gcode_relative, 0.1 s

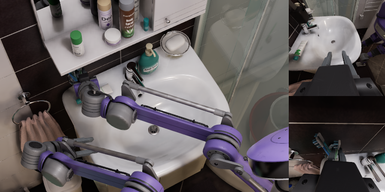R 680 212 1016, 83 -15 -54, -17 -98 0, 10. L 444 287 930, 0 -80 -60, -100 0 0, 34. Camera -178 457 2480, 40 -24 -88, -48 -88 2

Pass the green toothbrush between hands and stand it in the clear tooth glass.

T1 G91 G1 X0.0 Y0.0 Z0.0 A0.0 B0.0 C0.0 S22.1
